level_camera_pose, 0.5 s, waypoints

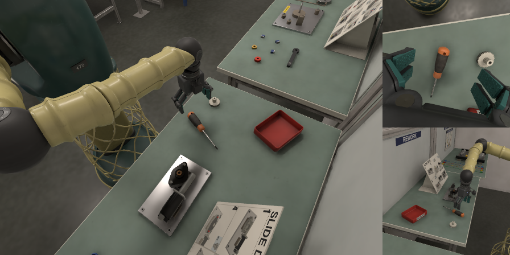R -40 640 554, 0 100 -1, 85 0 52, 112. Camera 746, -6 83 56, 100 8 0
R490660388500600499585500552112

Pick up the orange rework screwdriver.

R489676385500600500585500553049
